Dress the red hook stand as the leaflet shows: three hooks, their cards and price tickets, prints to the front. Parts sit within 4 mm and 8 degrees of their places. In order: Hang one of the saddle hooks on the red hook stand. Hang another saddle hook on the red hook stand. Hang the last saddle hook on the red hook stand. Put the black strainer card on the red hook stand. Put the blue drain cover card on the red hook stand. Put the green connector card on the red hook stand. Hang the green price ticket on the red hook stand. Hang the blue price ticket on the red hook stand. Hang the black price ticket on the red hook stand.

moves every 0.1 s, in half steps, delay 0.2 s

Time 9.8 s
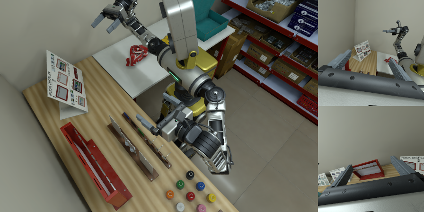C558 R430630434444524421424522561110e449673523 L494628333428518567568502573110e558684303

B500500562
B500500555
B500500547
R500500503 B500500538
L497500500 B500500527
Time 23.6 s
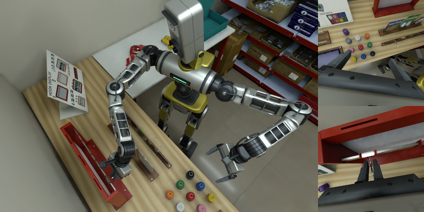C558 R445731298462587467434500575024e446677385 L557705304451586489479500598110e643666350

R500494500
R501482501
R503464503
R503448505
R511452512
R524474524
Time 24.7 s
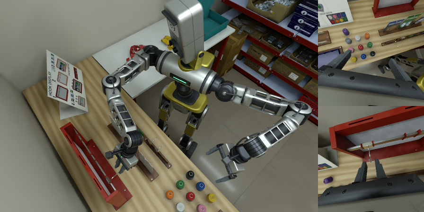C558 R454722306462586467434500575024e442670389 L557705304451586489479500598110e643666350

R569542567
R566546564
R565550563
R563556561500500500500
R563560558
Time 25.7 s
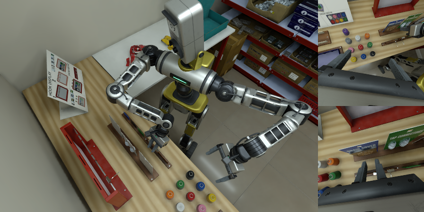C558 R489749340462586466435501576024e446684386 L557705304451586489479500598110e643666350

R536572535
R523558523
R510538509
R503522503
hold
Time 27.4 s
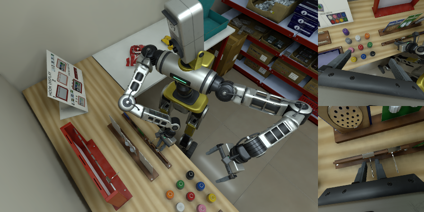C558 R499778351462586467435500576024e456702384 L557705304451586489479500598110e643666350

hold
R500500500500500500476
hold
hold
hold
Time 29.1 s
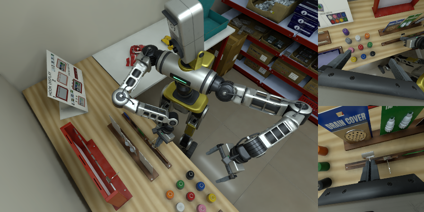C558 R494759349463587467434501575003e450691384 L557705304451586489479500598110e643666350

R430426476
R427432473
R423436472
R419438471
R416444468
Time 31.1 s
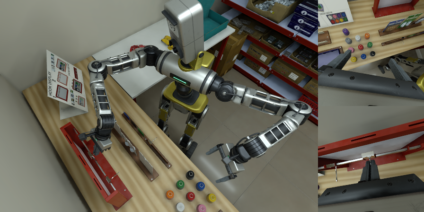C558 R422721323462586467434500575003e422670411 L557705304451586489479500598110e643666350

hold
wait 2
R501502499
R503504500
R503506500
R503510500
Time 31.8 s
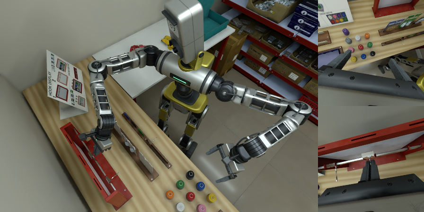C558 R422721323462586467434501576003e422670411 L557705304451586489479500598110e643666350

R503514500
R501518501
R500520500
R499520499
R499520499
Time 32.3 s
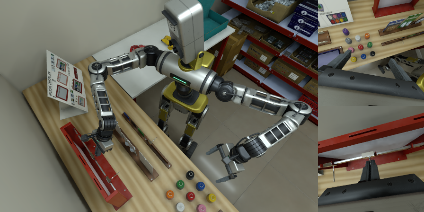C558 R423725323462586467434500575003e422672410 L557705304451586489479500598110e643666350

R499522499
R500522500
R500518500e500502500
Re501494499
hold
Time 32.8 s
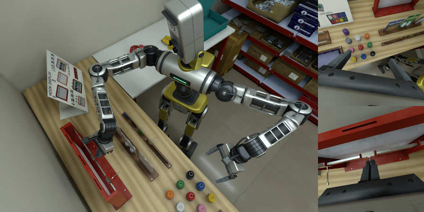C558 R422730323462586467434501575003e422674410 L557705304451586489479500598110e643666350

hold
hold
R500502500500500500521
hold
hold
hold
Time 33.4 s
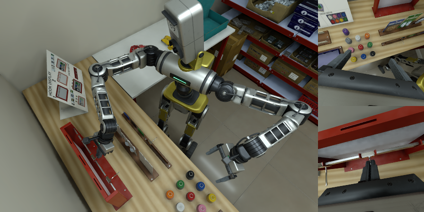C558 R422731323462586467434500576007e422673410 L557705304451586489479500598110e643666350

R500496500
R501486501
R501474501
R503456503
R507446507
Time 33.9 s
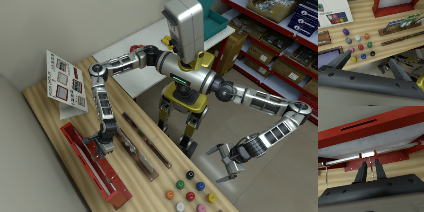C558 R423730323462586467434500575024e422673410 L557705304451586489479500598110e643666350

R519464512
R534492522
R554518532
R568534541
R577544546
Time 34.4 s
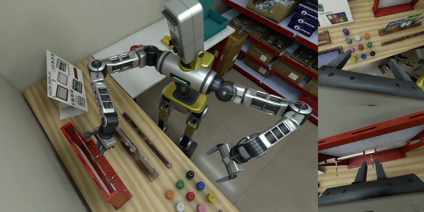C558 R427721326462586466434501575024e422669412 L557705304451586489479500598110e643666350

R578544548
R579546546
R579548546
R578548548e515518474
R577550546501500501500e522520466
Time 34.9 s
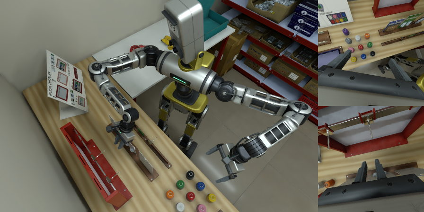C558 R447732338462586466434501576024e422673411 L557705304451586489479500598110e643666350

R575554545
R574558544
R572560542500500500500
R572562542
R569564542
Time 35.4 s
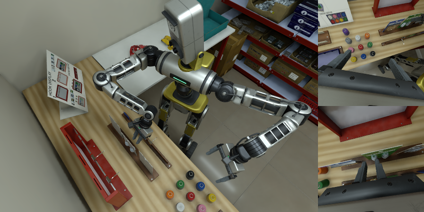C558 R470748351461586467434500576024e430683399 L557705304451586489479500598110e643667350

R565566538
R554566532e547552474
R543560527e540544482
R525546517e526530491
R509530505
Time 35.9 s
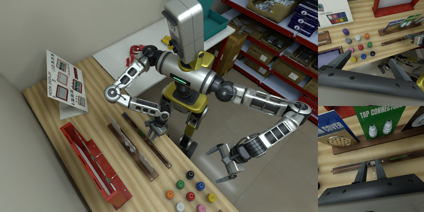C558 R486764361461586467435500576024e440695392 L557705304451586489479500598110e643666350

R500514500
hold
hold
hold
hold
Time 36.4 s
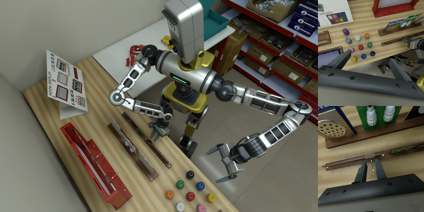C558 R489771363461586467434500576024e443700391 L557705304451586489479500598110e643666350

R500510500
R499520499
R497530500
R499534501
R500530500499498499500
R500522500
R500510500
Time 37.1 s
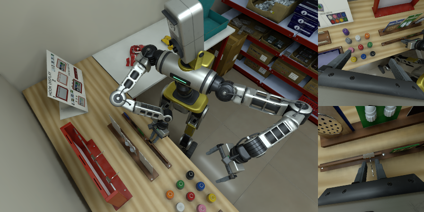C558 R489776363461586467434500576024e444703392 L557705304451586489479500598110e643666351

hold
hold
R500500500500500500476
hold
hold
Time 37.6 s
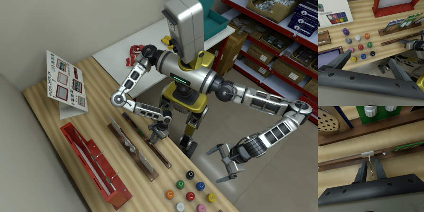C558 R489779363462586466434501575024e444704393 L557705304451586489479500598110e643666351

hold
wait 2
R500490500
R500476500501502499500
R501462501
R500452500
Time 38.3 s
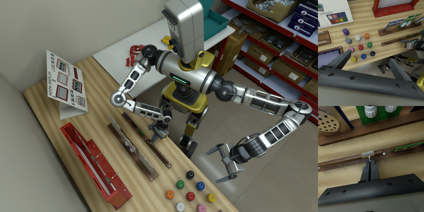C558 R489778363462586466434501575003e444704393 L557705304451586489479500598110e643666350

R490442499
R476432497e472450505
R456424493
R440418490
R428420487
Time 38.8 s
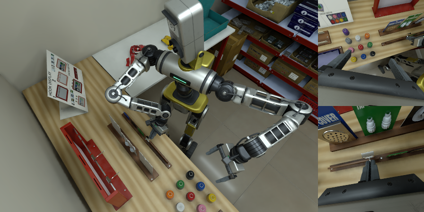C558 R485762363463587467434501575003e439696393 L557705304451586489479500598110e643666350

R424422486
R421426487
R417432485e456444568
R413438484e462450573 Le500506497
R410440484
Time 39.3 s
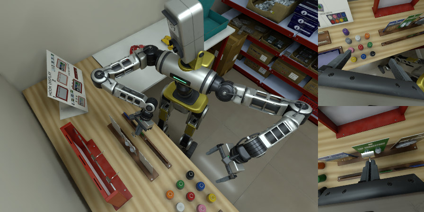C558 R465741359463587467434501575003e424679407 L557705304451586489479500598110e643666351

R405446483
R403454483
R400458484
R398462482
R397468481
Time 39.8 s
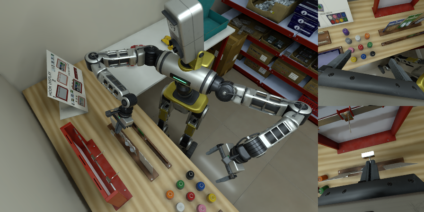C558 R437726355463587467434501576003e414669430 L557705304451586489479500598110e643666350

R395474482e495490533
R395476482
R400478484
R418488487
R437500490
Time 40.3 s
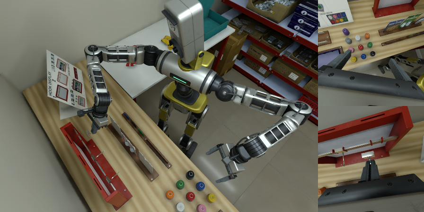C558 R409718350463587467434501576003e413668438 L557705304451586489479500598110e643666350

R466512494
R489520498
R500514500
hold
hold
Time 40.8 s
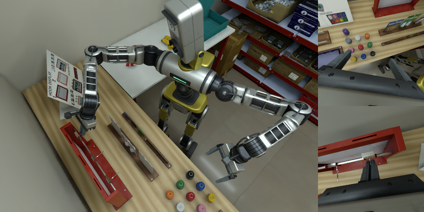C558 R400721348462586467434501575003e413670438 L557705304451586489479500598110e643666350

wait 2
R500502500501500501500
R501504501
R501506501501500501500
R501506501501500501500
R501510501
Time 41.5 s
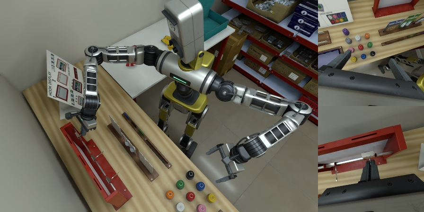C558 R400721349462586468435499576003e413670438 L557705304451586489479500598110e643666350

R501514501501500501500
R500518500
R499520499
R499522499
R500524500
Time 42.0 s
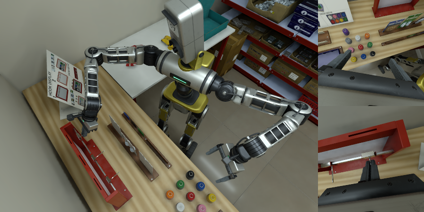C558 R400725349461587468435498576003e413671438 L557705304451586489479500598110e643666350

R500522500
R500518500
R500510500
R500504500
hold
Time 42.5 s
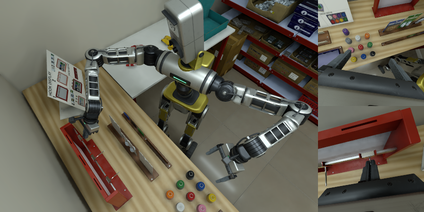C558 R400731349461586468435498576003e412673437 L557705304451586489479500598110e643666350

R500502500501500499500
hold
hold
R500500500500500500521
hold
hold
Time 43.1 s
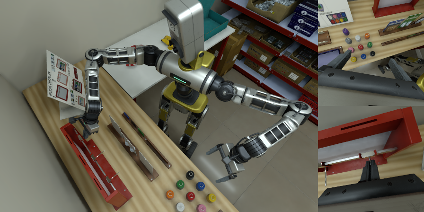C558 R400731349461587469435498576003e412673437 L557705304451586489479500598110e643666350

R500500500
R500498500
R500486500
R501470501
R503452503
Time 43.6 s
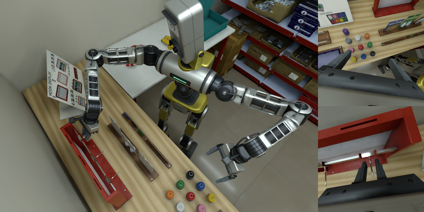C558 R400730349461587469435498576024e412673437 L557705304451586489479500598110e643666350

R504444504500498500500e502474507
R509460508500490500500
R512486513500482500500
R514502520500474500500
R519510524499466501500
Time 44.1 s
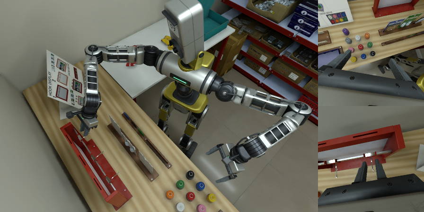C558 R402719350463587467431498572024e413669439 L557706304451586489479500598110e643667350

R522514527497464500500
R522514527499464499500
R522514527500462500500
R522516527499462501500
R522516530499462501500
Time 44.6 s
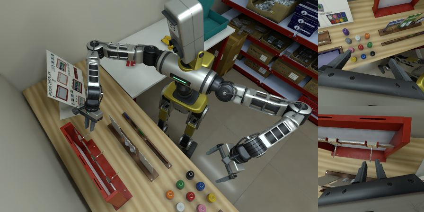C558 R407722357475586456412499547024e412672452 L557705304451586489479500598110e643667350

R522514530499462499500
R523514528499464499500
R523514528500464500500
R523514528499462501500
R522514530497462500500
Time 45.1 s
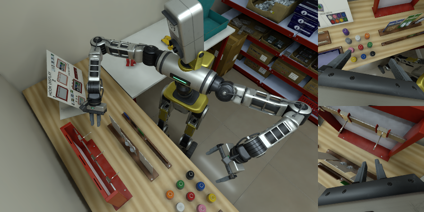C558 R413726365492585448401498513024e413675464 L557705304451586489479500598110e643667350

R523514531500462500500
R523514531500462500500
R522514530499462501500
R522514530499462501500
R523514531500462500500
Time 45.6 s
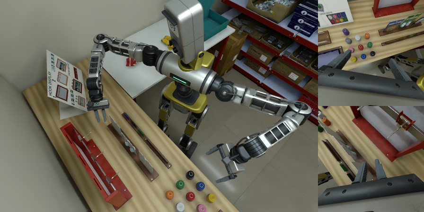C558 R420730373510585448403498478024e416677473 L557705304451586489479500598110e643667350

R522516533500462500500
R522514533497464500500
R520514531497464500500
R517516526500470500500
R513518519500478500500
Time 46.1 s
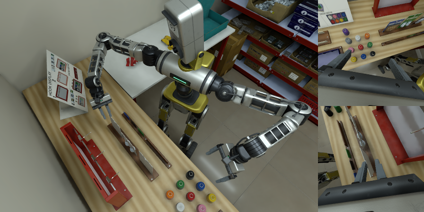C558 R426734382527584452416496446024e418679478 L557705304451586489479500598110e643667350

R508522512500488500500
R503524505
R500516500
hold
hold
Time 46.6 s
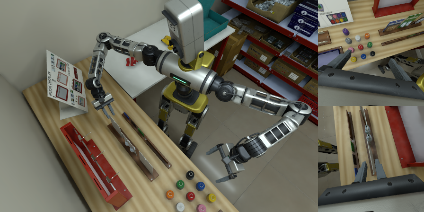C558 R428739385533584457424496435024e418679479 L557705304451586489479500598110e643667350

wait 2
R500510500500498500500
R500520500
R500530500
R499534499
R499532499
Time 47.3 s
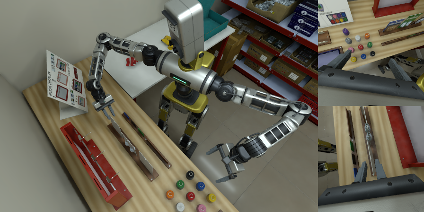C558 R428742385534584457425496434024e418680479 L557705304451586489479500598110e643667350

R499522499
R500512500
hold
hold
R500500500500500500476
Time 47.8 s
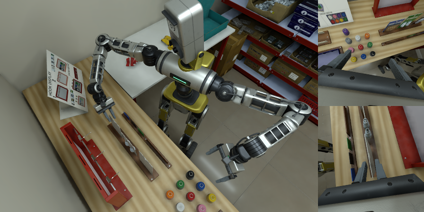C558 R428749385534584457425496434024e417681477 L557705304451586489479500598110e643667350

hold
hold
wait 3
R499488501
R499476499
R496468483e493490486
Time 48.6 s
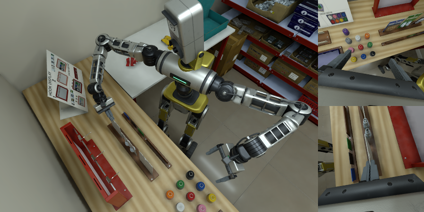C558 R428749385533584457425496434001e417681477 L557705304451586489479500598110e643667350

R489466464501500499500e485490468
R480466437503500497500e478490440
R479466415503500497500e475492417
R489464400503500497500e480488405
R508470397e487484400
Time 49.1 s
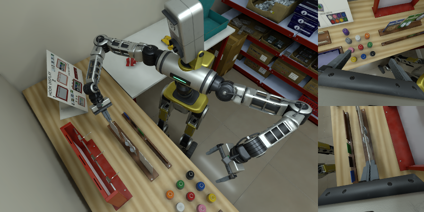C558 R425740375535584458425498434001e414678465 L557705304451586489479500598110e643666350

R528476399e492490403
R542482404e500492409
R554486409500500500500e507490407
R561490410
R562490411
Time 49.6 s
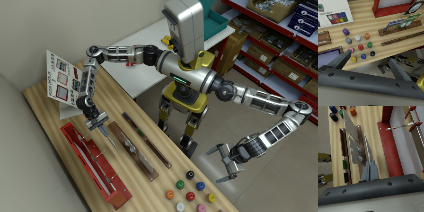C558 R429733350536584459425500434001e412676444 L557705304451586489479500598110e643666350

R561490410
R561490410
R560490411
R545492422
R527494436
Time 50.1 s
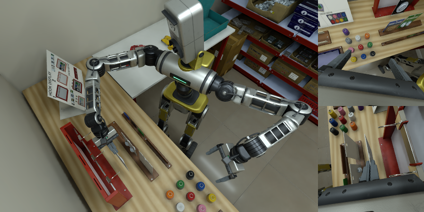C558 R446731326536584460425500434001e418674419 L557705304451586489479500598110e643666350

R504496456
R488498474
R488500489
hold
hold
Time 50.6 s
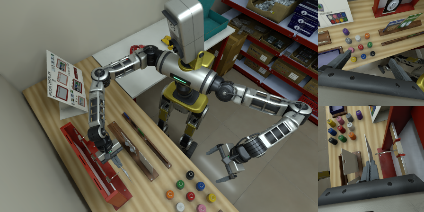C558 R451729310536584459425500434001e426675404 L557705304451586489479500598110e643666350

hold
hold
R496500496
R493500493
R491502492
R488502489
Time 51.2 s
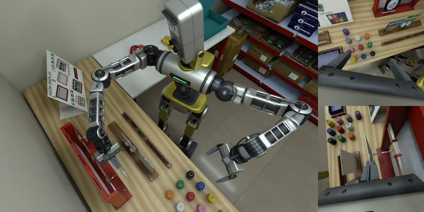C558 R450729309536584459425500434001e426676404 L557705304451586489479500598110e643666350

R488502487
R486502485
R484502485
R482502484
R485504487
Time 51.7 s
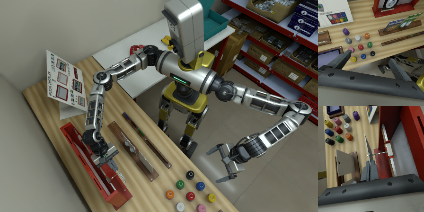C558 R446730306536584459425500434001e428677401 L557705304451586489479500598110e643666350

R490506491
hold
hold
hold
R500500500500502500514
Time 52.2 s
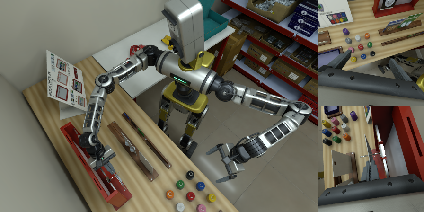C558 R444731304536584459425500434001e431679398 L557705304451586489479500598110e643666350

hold
R499500501500500500500
hold
R500492500
R500480500
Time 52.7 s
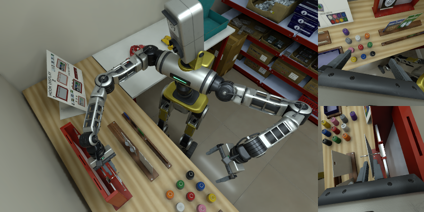C558 R443731304536584459425500434015e431679398 L557705304451586489479500598110e643666350

R499462501
R496446504
R503450508
R519472517e487472518
R537500527500500503503e479480527
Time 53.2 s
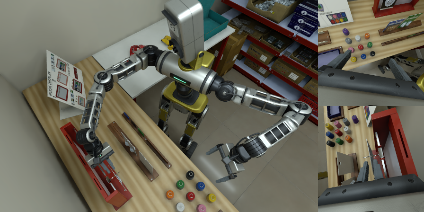C558 R443721304536584459425500434015e430675399 L557705304451586489479500598110e643666350

R555522540502500504500
R571536549502500504500
R576540553
R579540556500500503504
R580540555502500504500
